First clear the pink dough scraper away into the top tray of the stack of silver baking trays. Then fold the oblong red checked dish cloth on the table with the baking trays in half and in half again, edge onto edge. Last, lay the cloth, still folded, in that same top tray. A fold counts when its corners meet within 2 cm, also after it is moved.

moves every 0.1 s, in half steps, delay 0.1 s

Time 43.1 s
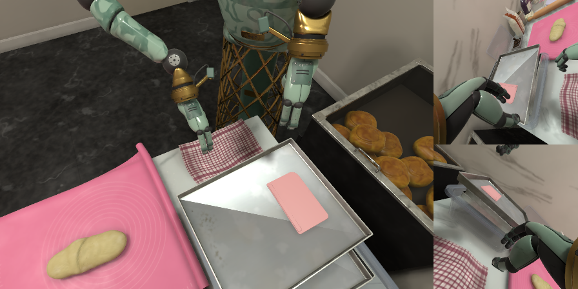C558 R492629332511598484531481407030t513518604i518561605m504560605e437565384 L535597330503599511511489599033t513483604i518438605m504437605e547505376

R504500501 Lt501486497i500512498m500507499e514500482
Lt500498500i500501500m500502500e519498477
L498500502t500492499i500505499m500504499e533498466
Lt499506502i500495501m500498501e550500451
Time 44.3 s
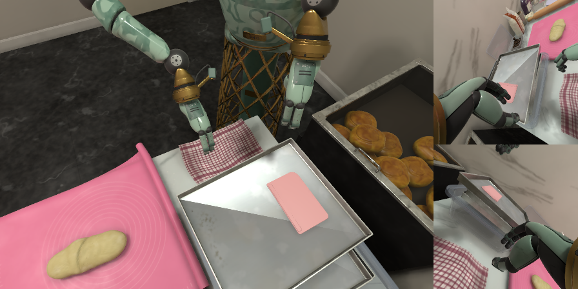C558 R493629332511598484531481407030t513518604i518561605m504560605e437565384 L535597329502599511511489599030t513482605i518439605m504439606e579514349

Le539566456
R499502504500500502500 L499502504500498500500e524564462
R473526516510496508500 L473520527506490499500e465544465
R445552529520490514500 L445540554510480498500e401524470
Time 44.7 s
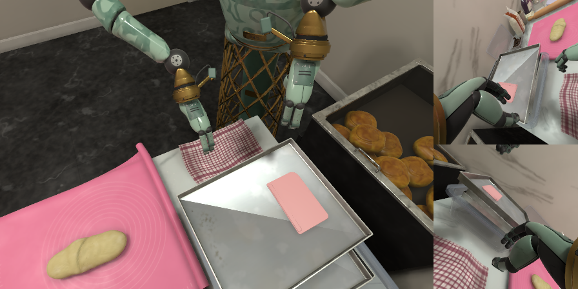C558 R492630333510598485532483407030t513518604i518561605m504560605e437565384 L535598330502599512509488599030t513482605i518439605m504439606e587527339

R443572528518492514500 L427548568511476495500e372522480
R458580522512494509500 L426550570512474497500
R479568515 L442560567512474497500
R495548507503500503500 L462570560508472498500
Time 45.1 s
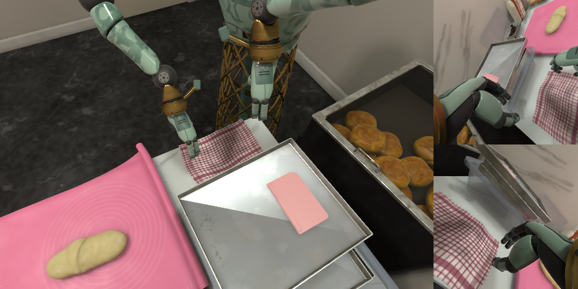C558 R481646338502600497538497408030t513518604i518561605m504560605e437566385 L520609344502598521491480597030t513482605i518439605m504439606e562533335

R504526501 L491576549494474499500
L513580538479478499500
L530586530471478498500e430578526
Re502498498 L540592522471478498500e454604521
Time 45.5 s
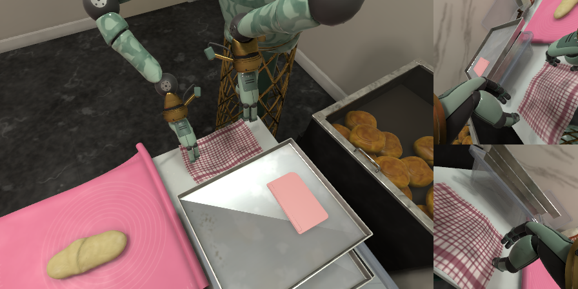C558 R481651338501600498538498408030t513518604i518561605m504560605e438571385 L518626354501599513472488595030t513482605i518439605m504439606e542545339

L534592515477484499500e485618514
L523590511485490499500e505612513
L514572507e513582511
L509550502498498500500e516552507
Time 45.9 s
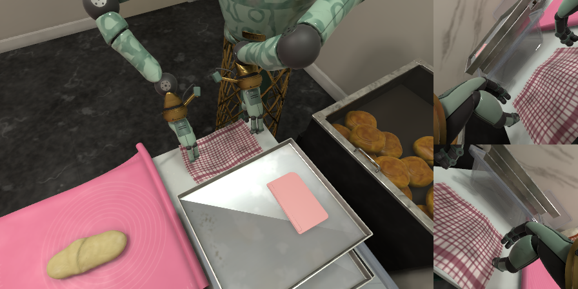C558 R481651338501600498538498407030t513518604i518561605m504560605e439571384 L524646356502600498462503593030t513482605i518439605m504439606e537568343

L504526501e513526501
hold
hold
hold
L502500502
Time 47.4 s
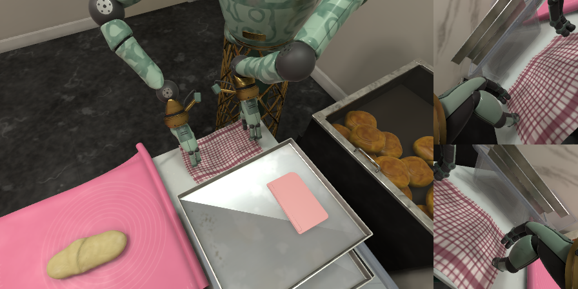C558 R482657337501600498540498408030t513518604i518561605m504560605e442576383 L524657357502600498459503591030t513482605i518439605m504439606e540582347

R502520502 L502520502
R502512502 L500514502
R502508502 L500508502
hold
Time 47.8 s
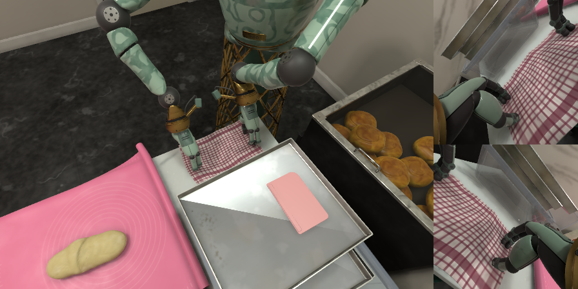C558 R482660337501600498540498408030t512518604i518561605m504560605e443578383 L524660357501600497459503591030t512481604i518439605m504439606e540584348

hold
Rt501501500 Lt500499500i500502500m500502500
Rt501507499i500496499m500498499 Lt501493499i500505499m500503499
Rt502512498i500492499m500496499 Lt501487497i500509498m500505498
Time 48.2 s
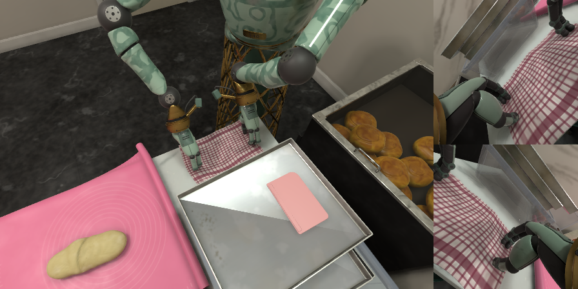C558 R482661337501600498540498408030t512518604i518561605m504560605e443578383 L524661357501600498460503591029t513481604i518440605m504439605e540584348

Rt502514497i500492498 Lt501486497i500509498m500505499
Rt501511498i500493499m500496500 Lt501489497m500504499
R503504503t501507499i500495499m500497500 L502504502i500504499m500504500
Rt500505499i500496500m500497500 Lt500496499i500503499m500503500
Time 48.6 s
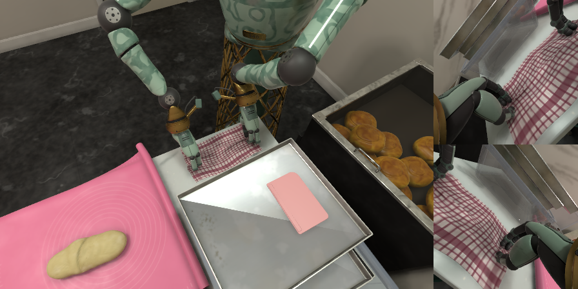C558 R482661336501600498540498409011t514531602i518553603m504556603e443578383 L524661356502600498459503591008t513468601i518449603m504445604e540584348

R501504506t500504499i500496499m500497500 L501502504t500497500i500503500
Lt500499501
Rt500500501i500498501 Lt500501501i500500501
Rt500502500i500497500m500498501 Lt500497500i500503500m500502501
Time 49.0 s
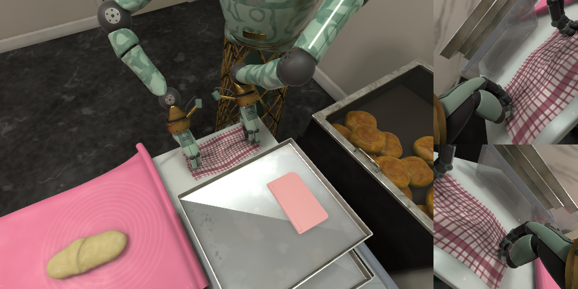C558 R482661336501600498540497408003t514535601i518550603m504552603e443579384 L523661357502600497459503591002t514465601i518452603m504448603e540584348

Rt500504499i499496499m500498500
R503504503t501505499i499496499m500497500 L500504502t500496499m500503500
Ri500496499 Lt500494498i499505499m500503500
R503504503t501505499i500496499m500498500 Lm500503500
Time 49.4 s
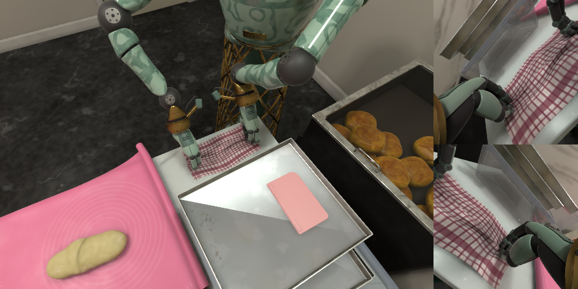C558 R482661337501600497540497408000t513536601i517548603m504549603e443579384 L523661356502600497459503591001t513465602i518452604m504450604e540584348

Ri500495499m500498500 Lt501494498i500506498
Rt501505498 Lt501493498i500506498m500503500
Rt501506498i500494499m500498500
R503506503 L500506502
R503506505m500498499 Lt501492497i500507498
Rt501507497i500494498m500498499 L500506502
R503504503 L500502502502500502500m500503499
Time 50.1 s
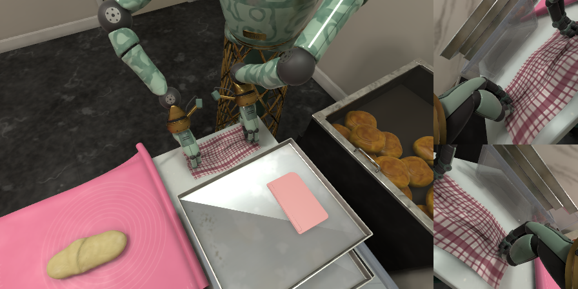C558 R483661337501600497540497408000t514536602i518547604m504547604e443579384 L523661357502600497459503591000t513464602i517452604m504453604e540584348

R502490502505498503500m500498500 L500488500505500503500
R502472502509498504500i499494498 L502472500510500506500t501491497
R501460504514500507500e502446471 L501460504514500507500i499507497
R498458511518500508500 L496458511518500508500
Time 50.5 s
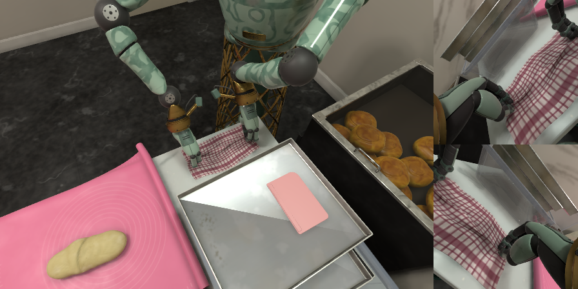C558 R482657337499600502541502409000t513539601i518545604m504545604e443572380 L523657356499600502459497591000t513464603i518453604m504454604e542580344

R492462520525500511500t501505499m500499500 L490466521525500511500i499508497m500503499
R485470526529500512500t500494504i500501502m499500502 L485474524527500512500
R488484517519500510500t500496504i500499502m499498502 L489484517518500508500
R495496507507500505500t500498503i500497501m500497501 Lt501491496
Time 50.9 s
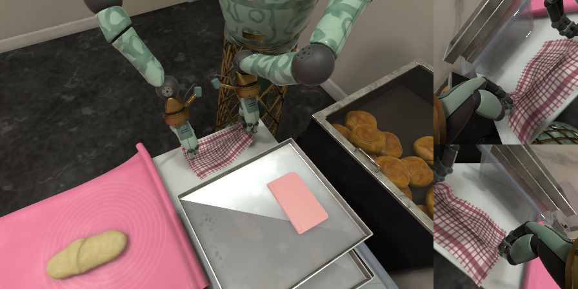C558 R480650341492598518540520411000t513538602i517546605m504545604e446560373 L520650360492598518460480590000t513464603i518453605m503454604e545575340

Rt500501500i500497499m500499500
R502500502t501509497i500493497m500496498
Rt502515494i499489496m500495497
Rt501511496i499492497m500496498
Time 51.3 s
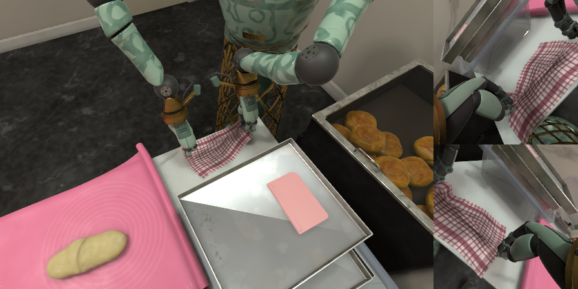C558 R479650341491597521540523411000t513536604i518544605m503543605e448557372 L519650361491597521460477589000t513464603i518453605m503454604e545575339

Rt501506498i499495499m500499500
R504502501495498497500t501497500i500503500m500506501
R508506498488494494500t501484501i501513501m500512501
R509512496484492491500t500478500i501518500m500520500
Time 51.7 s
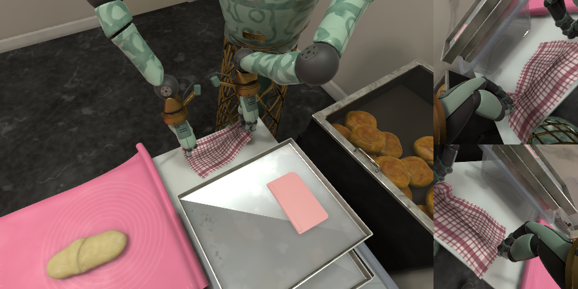C558 R479650341491598520541522411000t512537604i517544606m503543605e447558373 L520650361491597521460477589000t513464603i518453605m503454604e545575339

R511516493479490490500t500481500i500518499m501516500
R511516493479488490500t500489500i500511499m501511500
R509514494479490490500i500505499
R507510496484492493500m500502500
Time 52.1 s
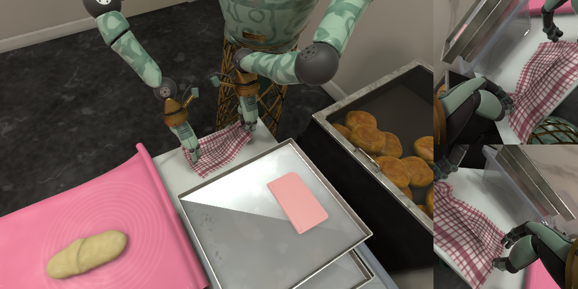C558 R482653339497600506548507413033t512516605i518562606m504562605e442567379 L519650361491597521460477589000t513464603i518453605m503454604e545575339

R503510497491496496500
R504520499495498497500
R502530502
R502528502
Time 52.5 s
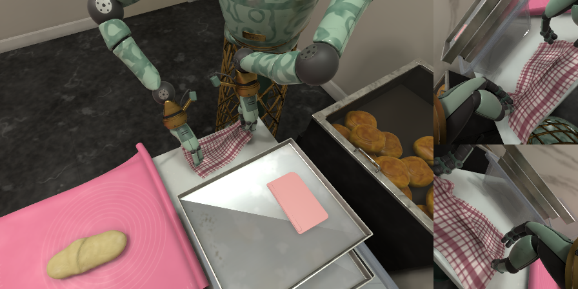C558 R482656338501600498552497414036t512515605i518564605m504564605e441574383 L520650361491597521460477589000t513464603i518453605m503454604e546575339

R502518502
R502512502
R502508502
hold
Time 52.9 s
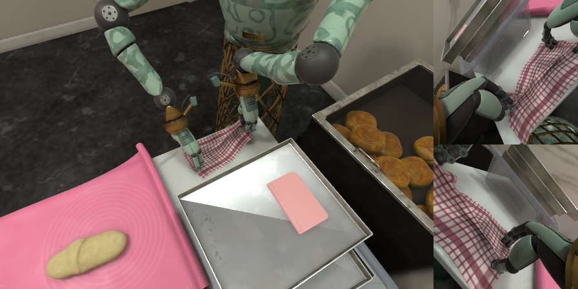C558 R483660338502600498552497415037t512514605i518564605m504564605e442577384 L520650361491597521460477589000t513464603i518453605m503454604e545575339

Rt501501500
hold
hold
Ri500499500
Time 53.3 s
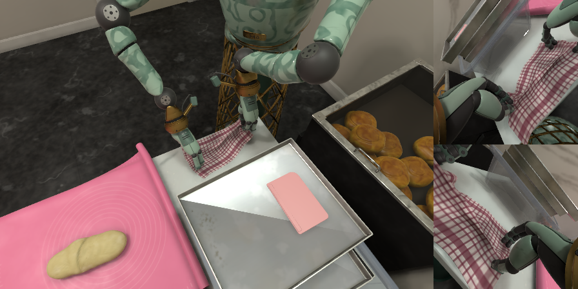C558 R483660338501600498552498415037t512514604i518564605m504564605e442577383 L520650361491597521461477589000t513464603i518453605m503454604e546575339

Rt501508499i500495499m500498499
Rt501514498i499491499m500496499
Rt502518497i499490498m500495499
R502506502t502515497i500492498m500495499
Rt501510497i500493498m500494499
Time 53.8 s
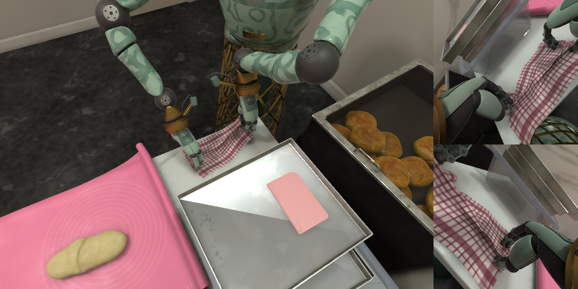C558 R482661338501600498552498415021t513525603i517556604m504560604e442577383 L519650361491597521460477589000t513464603i518453605m503454604e546575339

Rt500505499i500496500m500495500
Rt500500501i500499501m500498501
Rt499496502i500501501
Rt499495502i500502501m500500501
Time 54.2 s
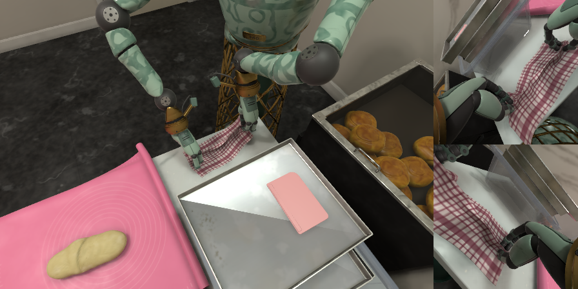C558 R483661337502600498552497415006t514533601i517550603m504554603e442578384 L520650361491597521460477589000t513464603i518453605m503454604e546575339

hold
Rt500495502i500502501m500500501
Rt500494502i500504501m500502501
R500504502t500501500i500499500m500500501
Rt501507498i500495499m500498500
Rt501510497i500492498m500497499
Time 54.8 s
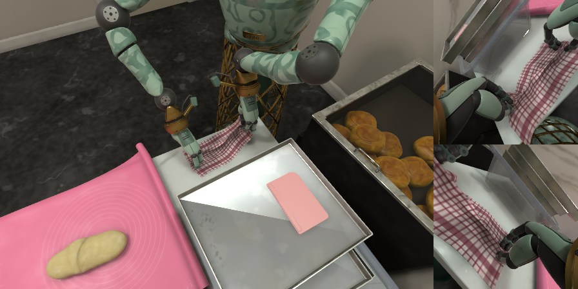C558 R483661337502600497552497415011t513530603i517553604m504554604e442578384 L520650361491597521460477589000t513464603i518453605m503454604e545575339

Rt501510497i500493498m500497499
Rm500497500
Rt501507498
Ri500494498
Rt501508497m500498499
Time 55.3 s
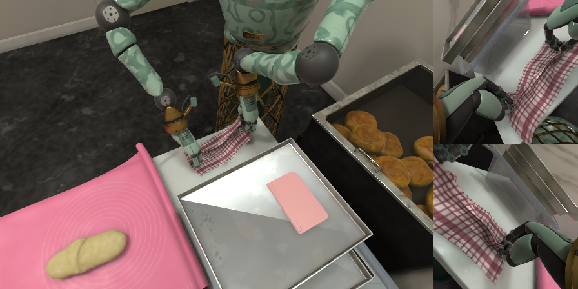C558 R483661337502600497552497415001t514536602i518548604m504551604e442578384 L520650361491597521461477589000t513464603i518453605m503454604e545575339

Ri500493498m500497499
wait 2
Ri499493498
hold
R501500504502500502500
R502488502505500503500t501509497
R502474502507500505500
R503466503510502508500i500493497m500497499
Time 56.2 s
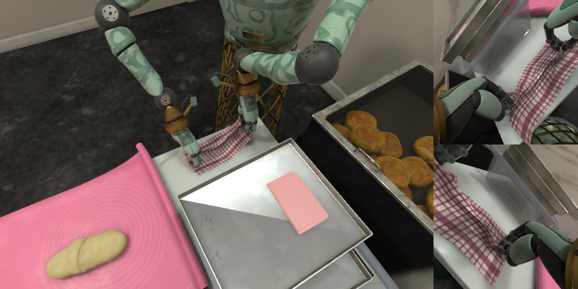C558 R483660338501600499552499415001t513536602i517548604m504550604e442576383 L519650361491597521460477589000t513464603i518453605m503454604e545575339

R502464508514504509500
R498466511517508511500i500492497m500496499
R494472512519510510500
R496480511514508507500t501509496
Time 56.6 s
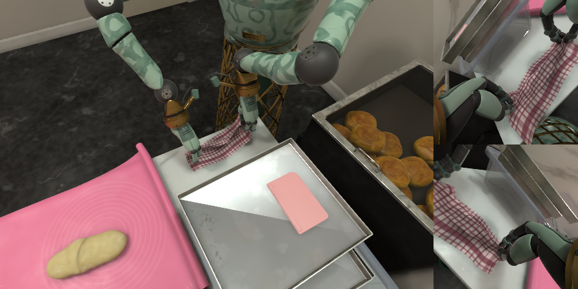C558 R482653339495599509549510413001t514536602i518548604m504550604e444564376 L520650361491597521460477589000t513464603i518453605m503454604e545575339

R498488509510504506500
Rt501510496
hold
hold
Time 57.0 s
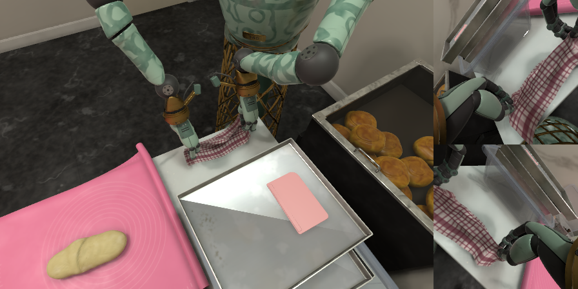C558 R481650341491598517545519413000t514536602i518548604m504550604e447558372 L520650361491597521460477589000t513464603i518453605m503454604e545575339

R502498502
hold
hold
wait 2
R499498506505500503500 L499496506505500503500
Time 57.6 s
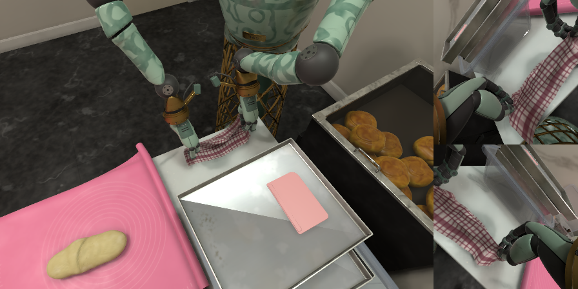C558 R481650341491598517545519413000t514536602i518548604m504550604e447558372 L520650361491597521460477589000t513464603i518453605m503454604e545575339

R495494513512502506500 L494490512512500506500
R490488521521502510500t501509496 L489486517518502508500
R486484528527502512500 L485484522523502511500
R480484531530504516500 L482486529527500512500
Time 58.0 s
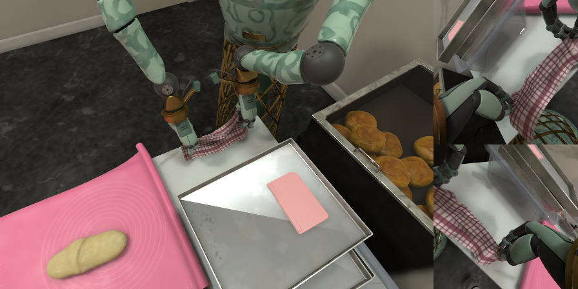C558 R479648344486595528543531415000t514536603i518548604m504550604e452552369 L517647364487594531462466586000t513464603i518453605m503454604e547573338

R477488536530504516500 L480488537530500514500
R471494546528502516500e613482472 L474496549528500514500
R468500559526502515500t501509497e584502483 L472504558525500511500
R474506555521502510500i499493498 L476508549520500508500
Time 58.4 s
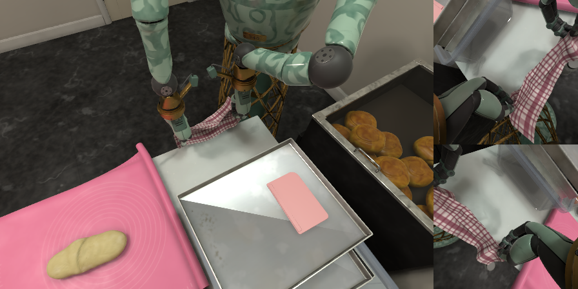C558 R472645353477585548536553424001t514535602i518548604m504550604e473543362 L512645373478584550467446577000t513465603i518453605m503454604e550574337

R483508541514500507500 L483508535513500505500
R491504525509500504500 L492504518
Rt501510496i500492497
Rm500496499 L504500501500500502500
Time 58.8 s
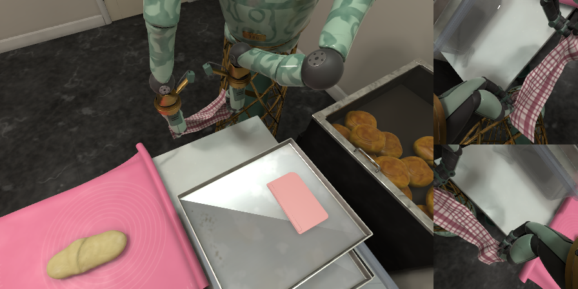C558 R469646360474579556533562429001t513535603i517547605m504549604e480545360 L508646380476579556468439572000t513465603i518453605m503455604e548577339

hold
L502500502
hold
hold
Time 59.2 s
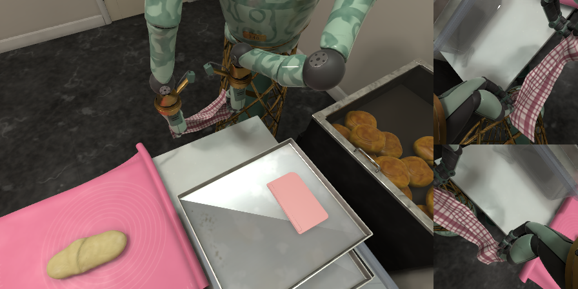C558 R469646360474579556533562429000t514535603i518547605m503549604e480545360 L508646380475579557469438572000t513465603i518453605m503455604e549577338

R501500506
hold
hold
R501500504
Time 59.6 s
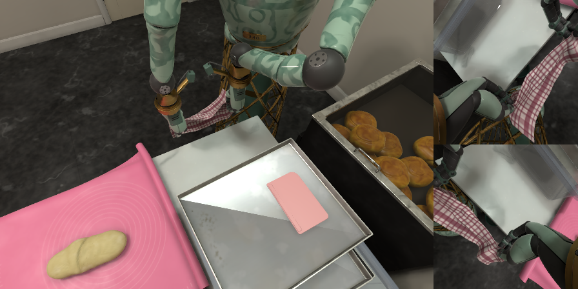C558 R469646360474579556533562429000t514535603i518547605m503549604e480545360 L508646380475579557469438572000t513465603i518453605m503455604e549577339

hold
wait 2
R501518504 L502518500
R502536502 L504536499
R506550492498500498500 L506550492498500498500
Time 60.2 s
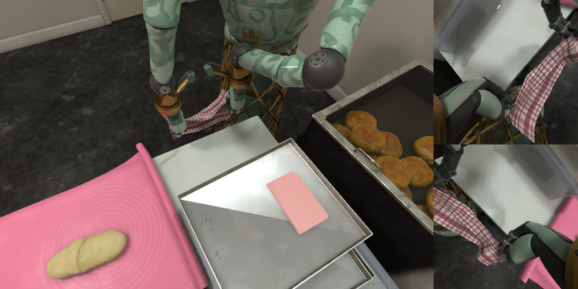C558 R469648360474579556533562429000t514535603i518547605m503549604e479546360 L508648380475579557469438572000t513465603i518453605m503455604e549578339

R512552481496498499500 L512552481496500499500
R519534467491500498500 L518534463491500498500
R526512453487500495500 L528514451488500494500
R529504448482500492500 L531504446484500493500
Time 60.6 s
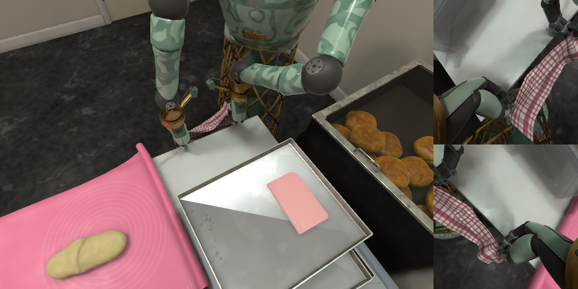C558 R471657356475580554534559427000t514535603i518547605m503549604e480556359 L511657375476581554468441574000t513465603i518453605m503455604e551581340

R529502448479500490500 L529502448480500492500e514490489
R528502451477500489500 L527502449475500489500
R526502451475500489500 L527502449475500489500
R525500449479500490500 L527502449479500490500
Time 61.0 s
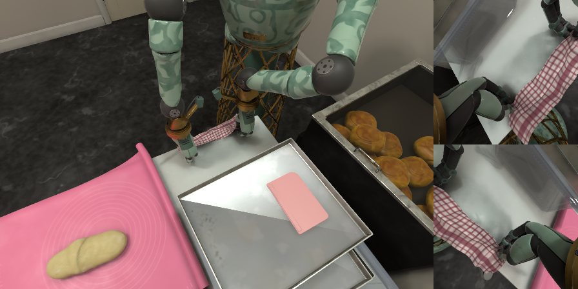C558 R478658343480589542538546420000t514535603i518547605m503549605e476557360 L517658362482589542465454582000t513464603i518453605m503455604e553579337

R525500449484500493500 L527502449484500493500
R525500457488500494500 L525502455489500496500
R521502468490500494500 L521502466491500496500
R513504485488500494500t500506498i499495498m500498499 L512502481488500494500t501495498i500505498m500499500
